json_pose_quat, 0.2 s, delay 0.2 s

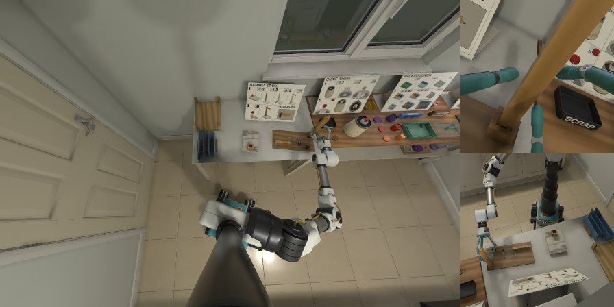R 814 -410 126, 92 23 -31, 24 -97 0, 52, tips 0 -32 199, 28 16 199, -28 16 199. Base. Camera 43 9 1139, 34 12 -93, 33 -94 -1
{"arm": {"position": [0.814, -0.410, 0.126], "rotation": [0.072, -0.804, -0.095, -0.583], "gripper": 0.052, "thumb": [0.000, -0.032, 0.199], "index": [0.028, 0.016, 0.199], "middle": [-0.028, 0.016, 0.199]}, "base": [0.000, 0.000, 0.000]}

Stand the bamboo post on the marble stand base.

{"arm": {"position": [0.815, -0.410, 0.125], "rotation": [0.071, -0.804, -0.095, -0.582], "gripper": 0.043, "thumb": [0.000, -0.027, 0.199], "index": [0.024, 0.014, 0.199], "middle": [-0.024, 0.014, 0.199]}}
